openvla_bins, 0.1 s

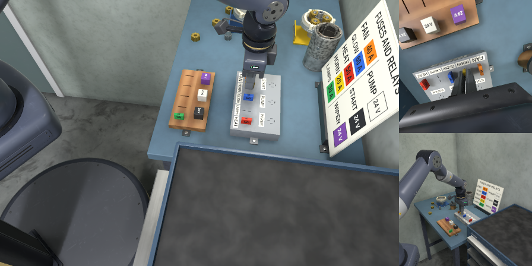R 125 -127 740, 1 54 84, 16 -83 54, 6. Base. Camera 605, -1 -55 -84

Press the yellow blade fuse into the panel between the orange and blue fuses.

128 128 128 128 128 128 0 128 128 128
